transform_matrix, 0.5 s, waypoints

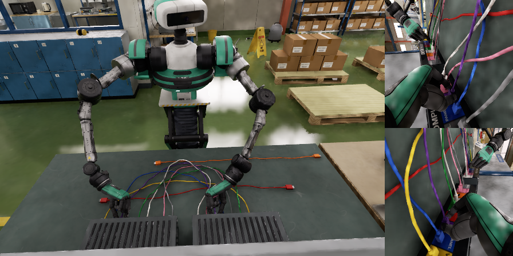R 623 -251 46, 71 3 -71, -8 100 -4, 3, tips 16 34 124, 16 58 125, 7 46 62, -10 44 55, -22 42 51. L 623 115 43, 72 -3 -70, 8 100 3, 2, tips 17 -36 124, 16 -60 126, 7 -45 63, -10 -44 55, -22 -42 51. Base. Camera 1079 38 795, -81 0 -59, 2 100 -3
right matrix: -0.704 -0.078 0.706 0.623 -0.083 0.996 0.027 -0.251 -0.705 -0.039 -0.708 0.046; gripper: 0.003; thumb: 0.016 0.034 0.124; index: 0.016 0.058 0.125; middle: 0.007 0.046 0.062; ring: -0.010 0.044 0.055; little: -0.022 0.042 0.051
left matrix: -0.691 0.080 0.718 0.623 0.081 0.996 -0.034 0.115 -0.718 0.034 -0.695 0.043; gripper: 0.002; thumb: 0.017 -0.036 0.124; index: 0.016 -0.060 0.126; middle: 0.007 -0.045 0.063; ring: -0.010 -0.044 0.055; little: -0.022 -0.042 0.051
base: 0.000 0.000 0.000

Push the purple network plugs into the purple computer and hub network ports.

right matrix: -0.701 -0.094 0.707 0.629 -0.108 0.994 0.025 -0.251 -0.705 -0.059 -0.707 0.045; gripper: 0.000; thumb: 0.019 0.067 0.108; index: 0.023 0.025 0.107; ring: -0.011 0.044 0.055; little: -0.021 0.042 0.051
left matrix: -0.684 0.097 0.723 0.630 0.106 0.994 -0.034 0.116 -0.722 0.054 -0.690 0.043; gripper: 0.000; thumb: 0.020 -0.070 0.107; index: 0.023 -0.024 0.107; middle: 0.007 -0.046 0.063
